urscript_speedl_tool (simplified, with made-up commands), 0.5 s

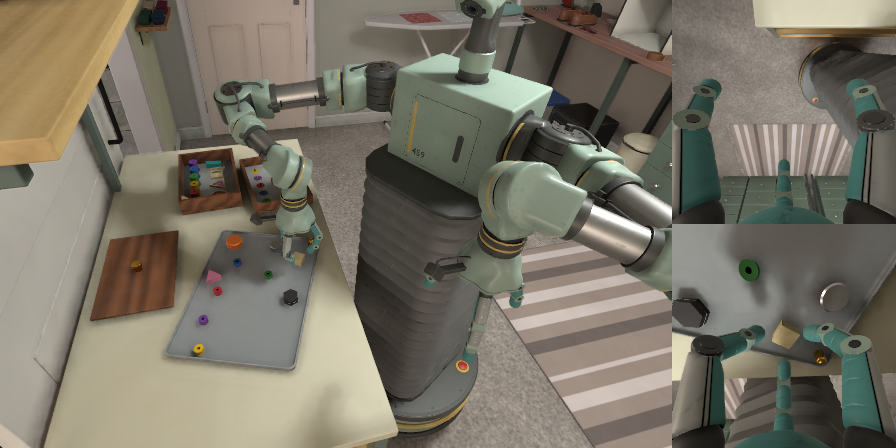R -80 715 707, 0 100 0, 32 0 95, 50, tips 0 -33 146, 29 17 147, -28 16 147. L 234 524 390, 0 100 0, -69 0 72, 142, tips 0 82 147, 71 -41 147, -71 -41 147. Base. Camera 764, 2 66 75, 100 -3 0

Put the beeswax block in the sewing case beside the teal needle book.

right: speedl(in_tool([0.001, 0.000, 0.021, 0.00, 0.00, 0.00]), a=5)
right: rq_move(165)
right: set_thumb([0.000, 0.000, 0.000])
right: set_index([0.000, 0.000, 0.000])
right: set_middle([0.000, 0.000, 0.000])
left: speedl(in_tool([0.000, 0.000, 0.000, 0.00, 0.00, 0.00]), a=5)
left: rq_move(0)
left: set_thumb([0.000, 0.000, 0.000])
left: set_index([0.000, 0.000, 0.000])
left: set_middle([0.000, 0.000, 0.000])
set_base([0.000, 0.000, 0.000])
